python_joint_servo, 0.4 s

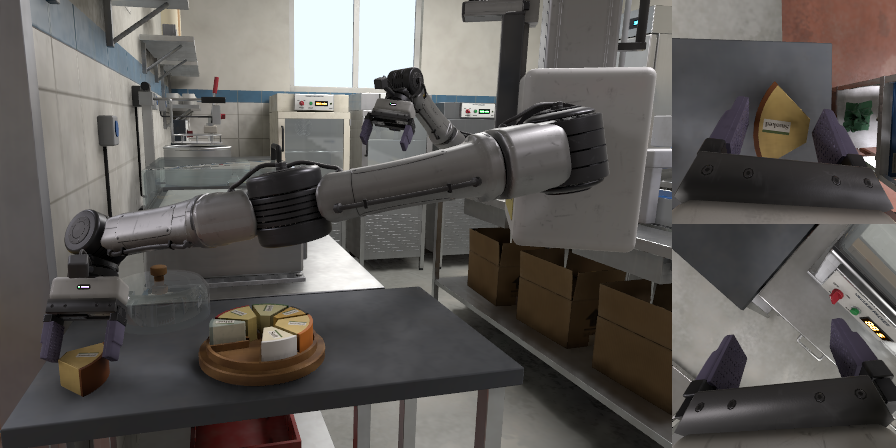R joints 56 67 -22 130 -69 91 -20, 375 -273 1206, 20 54 -82, 98 -17 12, 94. L joints 78 24 -90 32 -122 95 120, 673 434 927, -19 54 -82, 94 34 0, 72. Torso joints 355. Base. Camera 150 990 1249, 26 -95 -20, -96 -27 1
right.servo_j([0.981, 1.174, -0.378, 2.270, -1.209, 1.592, -0.354])
right.gripper.move(0.094)
left.servo_j([1.359, 0.413, -1.579, 0.556, -2.129, 1.662, 2.093])
left.gripper.move(0.072)
torso.move(0.355)
base.move(0.000, 0.000, 0.000)

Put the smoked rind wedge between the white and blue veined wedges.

left.servo_j([1.360, 0.414, -1.578, 0.557, -2.129, 1.662, 2.093])
left.gripper.move(0.055)
